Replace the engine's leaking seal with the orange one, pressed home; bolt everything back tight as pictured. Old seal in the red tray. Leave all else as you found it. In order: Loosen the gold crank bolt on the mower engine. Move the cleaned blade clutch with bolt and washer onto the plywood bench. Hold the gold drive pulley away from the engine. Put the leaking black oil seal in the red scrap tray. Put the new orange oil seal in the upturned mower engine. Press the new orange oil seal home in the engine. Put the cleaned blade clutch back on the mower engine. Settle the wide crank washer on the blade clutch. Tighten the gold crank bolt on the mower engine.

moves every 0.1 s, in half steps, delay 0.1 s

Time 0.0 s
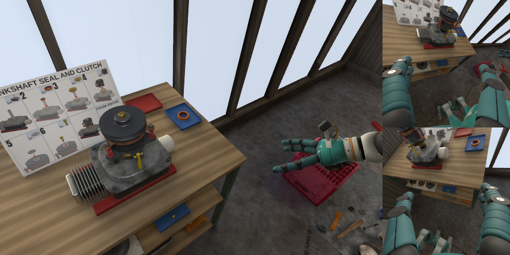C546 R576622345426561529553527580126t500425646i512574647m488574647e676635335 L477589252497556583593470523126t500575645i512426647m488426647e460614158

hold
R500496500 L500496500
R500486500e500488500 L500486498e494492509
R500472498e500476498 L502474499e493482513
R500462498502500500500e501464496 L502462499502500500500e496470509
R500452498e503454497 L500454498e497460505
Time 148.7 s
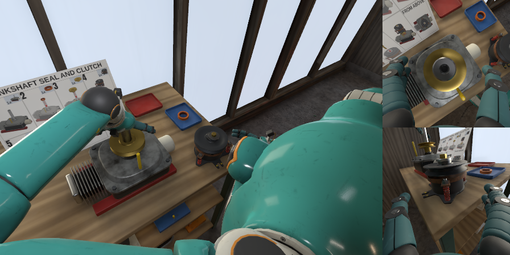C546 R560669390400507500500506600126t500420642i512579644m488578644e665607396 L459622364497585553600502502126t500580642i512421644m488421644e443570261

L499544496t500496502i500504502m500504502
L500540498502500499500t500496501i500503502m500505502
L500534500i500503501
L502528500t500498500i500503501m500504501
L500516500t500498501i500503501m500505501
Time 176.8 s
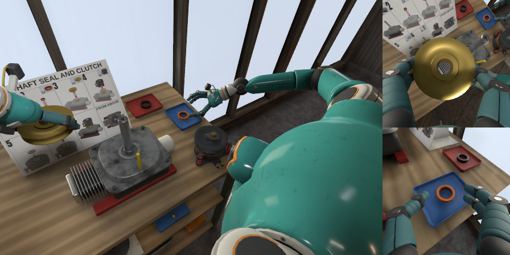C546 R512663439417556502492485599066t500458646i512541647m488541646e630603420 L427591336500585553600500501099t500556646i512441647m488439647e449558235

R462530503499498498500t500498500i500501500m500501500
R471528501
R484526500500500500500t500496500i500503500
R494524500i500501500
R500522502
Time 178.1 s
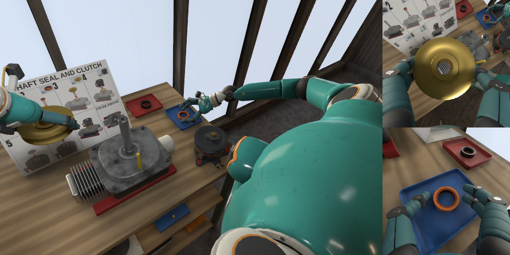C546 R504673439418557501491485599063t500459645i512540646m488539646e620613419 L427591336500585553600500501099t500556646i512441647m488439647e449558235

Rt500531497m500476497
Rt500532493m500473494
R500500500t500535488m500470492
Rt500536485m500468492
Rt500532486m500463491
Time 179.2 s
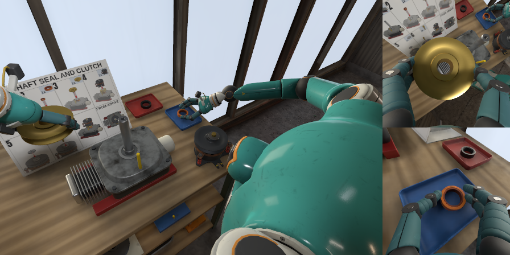C546 R504673439418557501491485599042t500483647i512540646m488544649e620613419 L427591336500585553600500501099t500556646i512441647m488439647e449558235

R493446488500496500500
R484448471500492500500
R472442456500488500500
R463434443500486500500
R460428438500484500500
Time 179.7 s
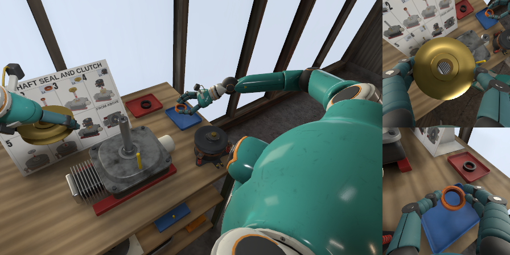C546 R501660433418557497486486598042t500483647i512540646m488544649e620606422 L427591336500585553600500501099t500556646i512441647m488439647e449558235

R460422438500484500500
R461420441500484500500
R462418445500486500500
R464414448500488500500
R466412448500488500500
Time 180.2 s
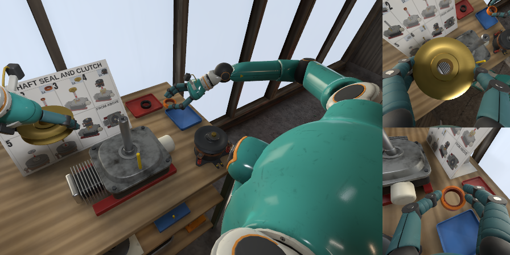C546 R490639417419557486473485595042t500483647i512540646m488544649e612599425 L427591336500585553600500501099t500556646i512441647m488439647e449558235

R467412449500490500500e461462509
R468414447500492500500e459462508
R467418442
R467426436498496500500
R462430429500494502500
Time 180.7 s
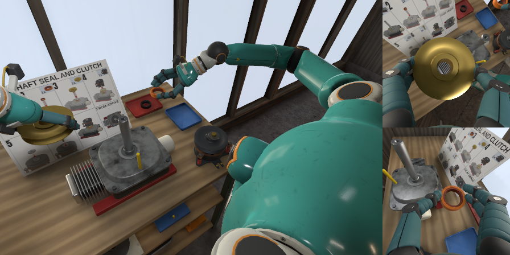C546 R481616403421557480466485593042t500483647i512540646m488544649e600590427 L427591336500585553600500501099t500556646i512441647m488439647e449558235

R462444420
R460458412500496500500
R459470409500494500500
R459482407500494500500
R461490408500494500500
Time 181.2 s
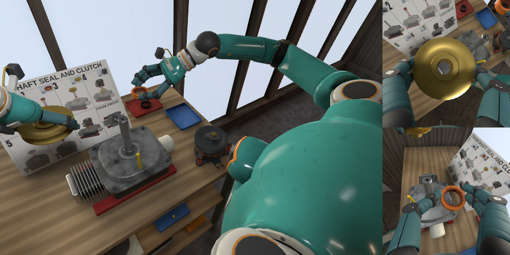C546 R470601380421557476461485591042t500483647i512540646m488544649e582585425 L427591336500585553600500501099t500556646i512441647m488439647e449558235

R465498419500494500500
R473506435500494500500
R483516461
R492524482500498502500
R500518494
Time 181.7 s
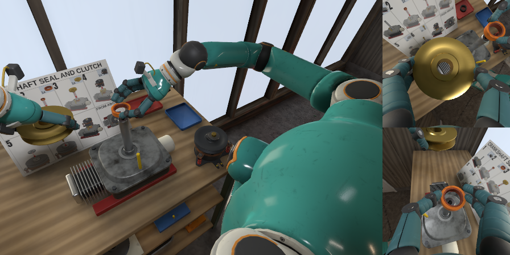C546 R461602361423557472457485589042t500483647i512540646m488544649e566586419 L427591336500585553600500501099t500556646i512441647m488439647e449558235

hold
hold
hold
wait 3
R501508504
R502518509
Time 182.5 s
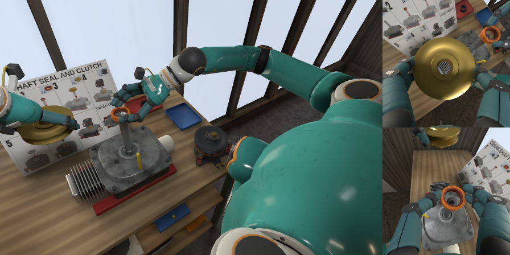C546 R461604360422556472457485589042t500483647i512540646m488544649e566588418 L427591336500585553600500501099t500556646i512441647m488439647e449558235

R500524506
R500526502
R500532500
R502540500
R502550500
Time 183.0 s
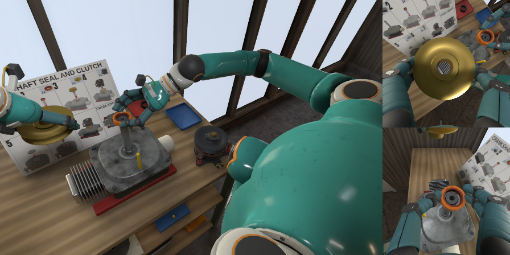C546 R461611361422556472457485589042t500483647i512540646m488544649e568592418 L427591336500585553600500501099t500556646i512441647m488439647e449558235

R500560500
R500566500
R500564498
R500564500
R500562500
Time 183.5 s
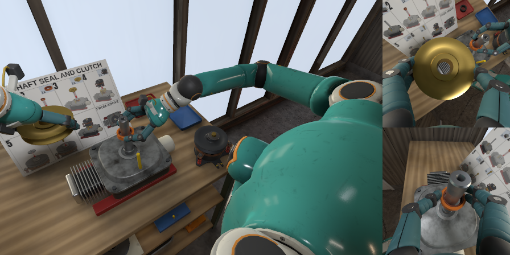C546 R461627361423556472457485589042t500483647i512540646m488544649e570602417 L427591336500585553600500501099t500556646i512441647m488439647e449558235

R500552500
R502542500 Li500546496
R502522500
R500506500
hold
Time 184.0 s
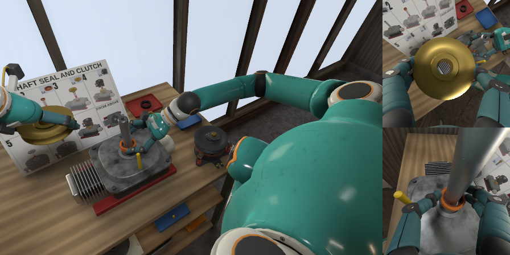C546 R461640361423556472457485589042t500483647i512540646m488544649e572609415 L427591336500585553600500501099t500556646i512441647m488439647e449558235

hold
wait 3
R502502499
R505506497
R505510497
R502512499
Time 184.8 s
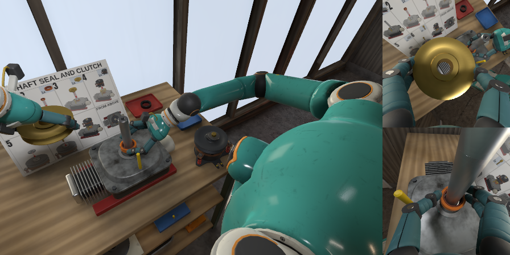C546 R462641361422556472457485589042t500483647i512540646m488544649e572610414 L427591336500585553600500501099t500556646i512441647m488439647e449558235

R500512500
R500512500
R500512498
R500512498
hold
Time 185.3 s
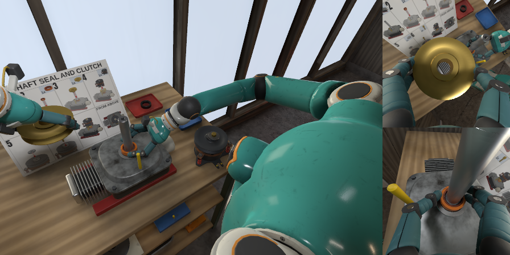C546 R462644361422556472457485589042t500483647i512540646m488544649e573612414 L427591336500585553600500501099t500556646i512441647m488439647e449558235

R502502500
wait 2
Rt500519492m500466494
Rt500507498m500488500
Rt500499500i500501500m500501500
Rt500498500i500503500m500502500
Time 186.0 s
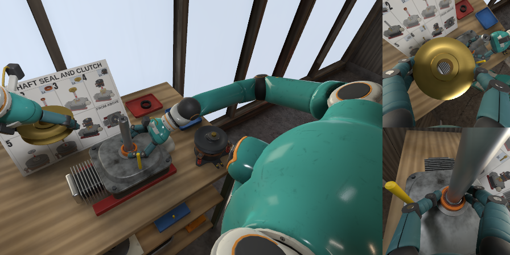C546 R462645361423556472457485589043t500483647i512540646m488545649e573612414 L427591336500585553600500501099t500556646i512441647m488439647e449558235

Rt500497500i500504500m500502500
Rt500496499i500505500m500503500
Rt500484498i500508500m500512499
Rt500479498i500504500m500511498
Rt500483499i500499500m500507498
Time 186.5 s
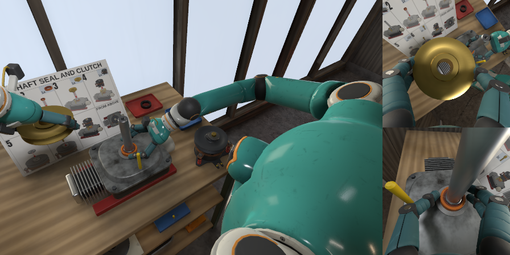C546 R462645361423556472457485589055t500476646i512545647m488551649e573612414 L427591336500585553600500501099t500556646i512441647m488439647e449558235

Ri500496500m500500498
Rt500498500i500494500m500497499
Ri500494500m500495499
Rm500494500
Rm500494500
